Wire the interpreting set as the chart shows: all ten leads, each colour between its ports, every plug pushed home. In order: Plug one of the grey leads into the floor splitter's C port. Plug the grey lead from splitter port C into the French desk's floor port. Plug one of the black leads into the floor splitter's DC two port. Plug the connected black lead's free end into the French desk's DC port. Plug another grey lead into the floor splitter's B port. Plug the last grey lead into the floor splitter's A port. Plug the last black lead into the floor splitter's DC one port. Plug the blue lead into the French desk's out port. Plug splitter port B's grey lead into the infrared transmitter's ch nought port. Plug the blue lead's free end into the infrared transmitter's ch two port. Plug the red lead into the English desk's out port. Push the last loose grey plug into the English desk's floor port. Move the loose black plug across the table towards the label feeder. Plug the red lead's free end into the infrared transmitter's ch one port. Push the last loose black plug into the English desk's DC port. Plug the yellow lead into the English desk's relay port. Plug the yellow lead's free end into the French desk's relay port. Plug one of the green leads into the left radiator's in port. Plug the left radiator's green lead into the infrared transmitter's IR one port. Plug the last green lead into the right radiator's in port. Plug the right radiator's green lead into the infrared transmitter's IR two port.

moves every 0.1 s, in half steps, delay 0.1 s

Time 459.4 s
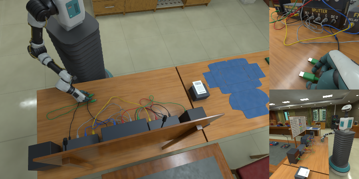C563 R440805382551579534556500417012t516528625i515565626m506543574r490540566l478540559e349753445

Rt499505500i500494500
Rt499506500i500494500
Rt499505500i500494500
Rt499506500i501494500
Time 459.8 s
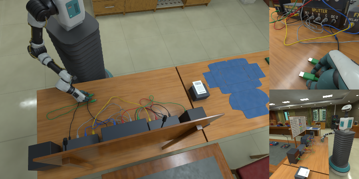C563 R440805382551579534556500417005t516531625i515560626m506543574r490540566l478540559e349753445

Rt499505499i501496499
Rt499509497i501492497m500500498r500500499l501500499
Rt500514495i502487495m500500497r500500497l501500497
Rt500515495i502487495
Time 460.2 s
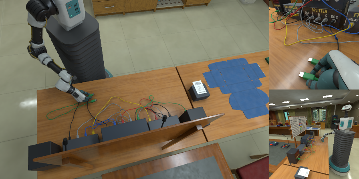C563 R440805382551579534556500417004t516532625i516559626m506544573r490540565l479540558e349753445

Rt500516495i503486495m500500497r500500497
Rt500515495m500500497r500500497l500500498
Ri502486495m500500497l500500498
Rm500500497r500500497l500501498
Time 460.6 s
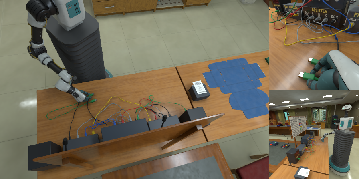C563 R440805382551579534556500417003t517533625i517558626m506544569r490540561l479540555e349753445

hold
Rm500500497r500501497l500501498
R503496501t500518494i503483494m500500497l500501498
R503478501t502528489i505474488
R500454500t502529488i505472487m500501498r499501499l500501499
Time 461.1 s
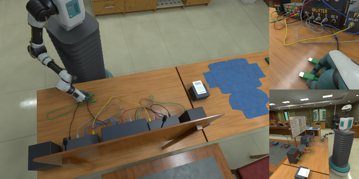C563 R440805382551579534556500417003t516533624i516558626m506544565r491541558l478541552e349753445

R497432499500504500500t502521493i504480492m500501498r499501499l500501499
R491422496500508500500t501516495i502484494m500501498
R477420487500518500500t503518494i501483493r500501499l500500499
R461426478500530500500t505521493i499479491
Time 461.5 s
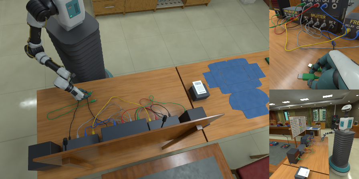C563 R438793381552579532553500415003t514534624i518558626m506545563r490542557l478542551e342750443

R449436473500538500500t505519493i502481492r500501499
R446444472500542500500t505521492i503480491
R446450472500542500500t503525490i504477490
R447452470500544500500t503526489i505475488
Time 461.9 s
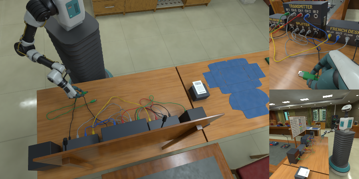C563 R429782376558579519531500405002t517535624i517557625m506545563r490543556l478542551e329741441

R448458467500544500500t503529487i503472486
R449464464500544500500t505531486i504469484
R451474461500544500500i506470485
R453480460500544500500t503527488i506473487
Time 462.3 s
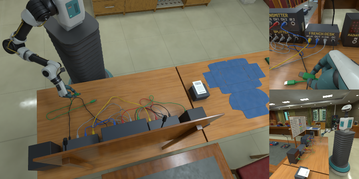C563 R417774368561579500500500400000t518536624i516557625m506545563r490543556l478542551e320730435

R455488456500544500500t502529487i506472486
R456494453500544500500t502530486i506470484
R459502450500544500500
R462508448500544500500
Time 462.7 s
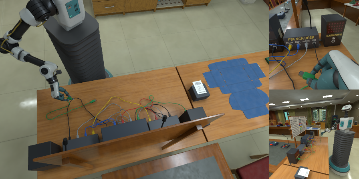C563 R409772359559579485475500403001t518535624i516557625m506545563r490543556l478542551e319727431

R463514445501544502500t502528488i506472486
R465518444501544502500t502530487i506471485
R464522442499544503500t501528487i505472486
R464522442499544503500t501526489i505475488
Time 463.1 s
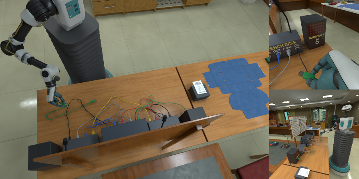C563 R401776347551579467446500416002t518534624i516557625m506545563r490543556l478542551e326736433

R464522442499544503500t501528488i505473487
R466522441501544502500t501526489i505475488
R466522441501544502500t501528488i505473487
R466522441501544502500t501531486i506470485
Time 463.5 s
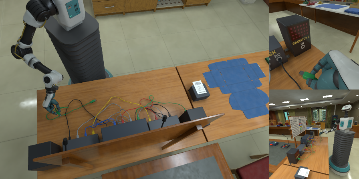C563 R394780336541580456427500432003t518534624i516558626m506545563r490543556l478542551e337744431

R464520442498544501500t501532485i506468483
R465520440498544501500
R466522439501542502500
R469524435501542502500
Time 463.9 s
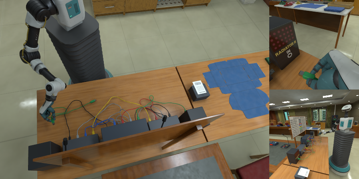C563 R385785323525580445409500458002t518534624i517558626m506545563r490543556l478542551e350748425

R477528428501536502500
R488528424499528503500
R503528426
R512526430498508501500
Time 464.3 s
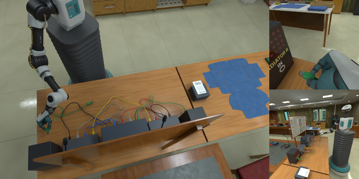C563 R382791311514580442403499476002t518534624i517558626m506545563r490543556l478542551e366748415

R514522442
R513516457
R508508477
hold
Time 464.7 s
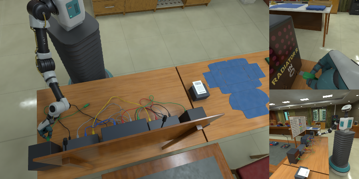C563 R384795299513580442403499478002t518534624i517558626m506545563r490543556l478542551e377745409

R501496502t500525490i504474488
Rt498516494i502482493m500500499r500501499
Rt498515495i502484494
hold
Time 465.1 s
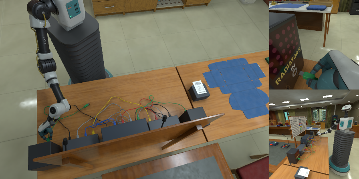C563 R384795299513580442403499477003t517533624i516558626m506545562r490543555l478542551e377745408

R499496503t500516495
R496494502
hold
hold
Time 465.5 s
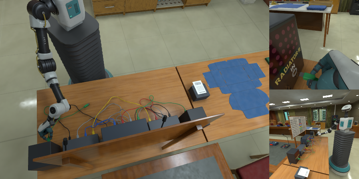C563 R384795299513580441403499477004t516533625i516558626m506545562r490544555l478542551e377745408

hold
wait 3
R501496493504498498500
R503494485507498496500
R505492479507498496500
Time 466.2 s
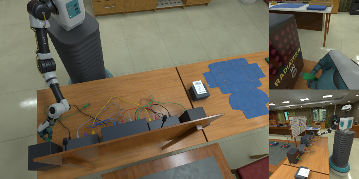C563 R384795298514581443403500477004t516533625i516558626m506545562r490544555l478542551e378743407

R505494484
R502496487502500499500t502517495m500500501
R502496492
R503496496
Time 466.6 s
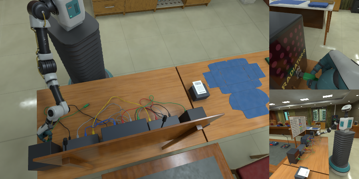C563 R385795295515582445403502477004t516533625i516558626m506545562r490544555l478542551e381741404

hold
Rt502518494i503483494r500500501
Rt503522492i504480491
Rt503525491i504477490
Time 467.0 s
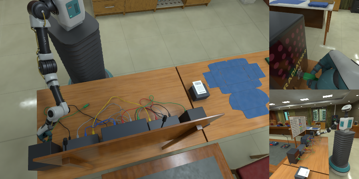C563 R385795295515582445403502477004t516533625i516558626m506545563r490544556l478542551e381741403

R504494498t504529488i505472486
R509492495t503531486i503469484
R511492492t504532485i504468483
R513494491t505532485
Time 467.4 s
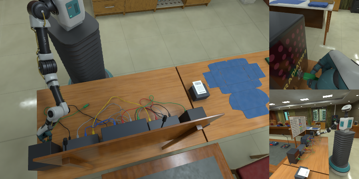C563 R385795294515582445403502477003t515534624i516558626m506545563r490544556l478542551e382740403

R512494489
R514494488
R512494484
R513494482
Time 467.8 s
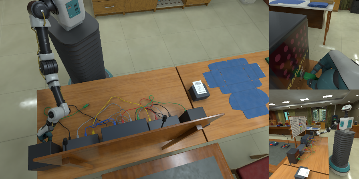C563 R386795293514583446403502477002t515535624i516559626m506545563r490544556l478542551e385738401

R513494482
Rt508531486
hold
hold
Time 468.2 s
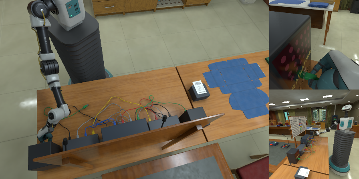C563 R386795292514583446403502477002t514535624i516559626m506545563r490544556l478542551e386737400

hold
R507494496
R504494503
R501496506
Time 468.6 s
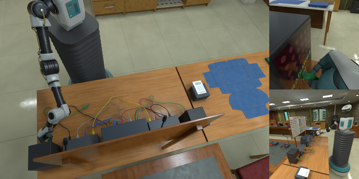C563 R386795292515583445403502477002t515535624i516559626m506545563r490544556l478542551e385738400

R500496509
R500496509
hold
hold
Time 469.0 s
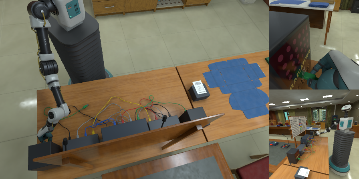C563 R386795292515582445403502477003t517534624i516559626m506545563r490544556l478542551e384739402

Rt504524490i504475489
Rt501509497i501491497
Rt500499500i500501500
Rt500497500i500503500
Rt500495500i500504500
Rt499492500i499508499m500498503r500498503l500498504
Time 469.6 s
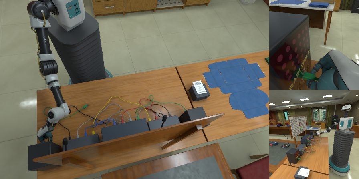C563 R386795293515582445403502477009t516530624i516563626m506545563r490543556l478542551e383739402

R499496503t499494500m500499503r500499503l500499503
Rt499497500i499504500m500499507r500499505l501498506
Ri499500500m500500506r500499503l501500503
Rm500500504r500497504l500500503
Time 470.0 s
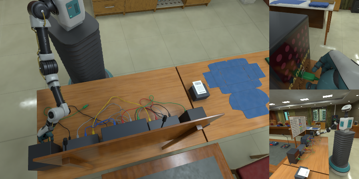C563 R386795293515582445403502477015t515525624i515568626m507543570r490541561l479540556e383739402

Rt500501500m500500502r500498504l500500502
Ri500499500m500500502
hold
Rm500500502r500501502l500500501
R498486508m500500502
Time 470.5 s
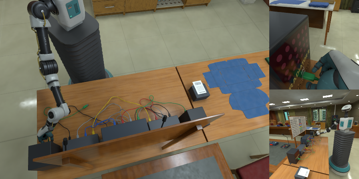C563 R386795293515582445403502477014t515526624i515568625m507543572r490540565l478540558e383739402

R495470516m500500502r500500501
R491454534l501499501
R487446555
R482446576500498500500
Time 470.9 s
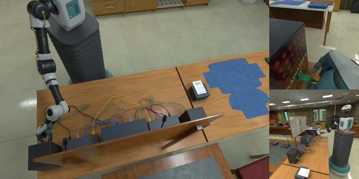C563 R384787300515582445403502477014t515526624i515568625m507543574r490540566l479539560e375743406

R482450592500494500500
R487458596500486500500
R499472585500474500500
R511484567498462501500
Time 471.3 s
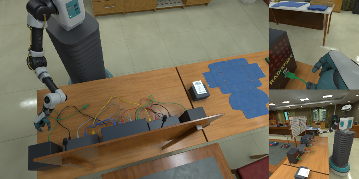C563 R382781316521582447406502466014t515526624i515568625m507543574r490540566l479539560e355745417

R522496545498458501500
R526502531499456498500
R527504524499458498500
R529504523499458498500
